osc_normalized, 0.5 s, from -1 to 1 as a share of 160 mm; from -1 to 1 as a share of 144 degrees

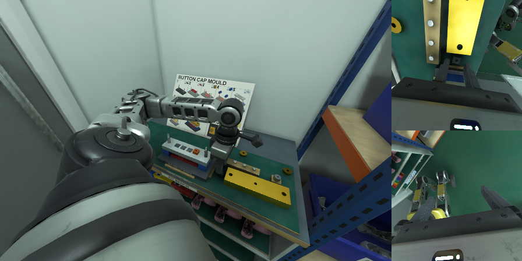R 200 -299 1053, 0 0 -100, 0 -100 0, 110. L 323 284 885, 0 0 -100, -89 -45 0, 34. Base. Head 58 35. Camera 87 75 1251, 43 69 -58, 85 -53 0

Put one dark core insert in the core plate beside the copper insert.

[0.000, 0.000, 0.000, 0.000, 0.000, 0.000, -1.00, 0.002, 0.003, -0.163, 0.000, 0.000, -0.014, 0.38, 0.000, 0.000, 0.000, 0.000, 0.000]
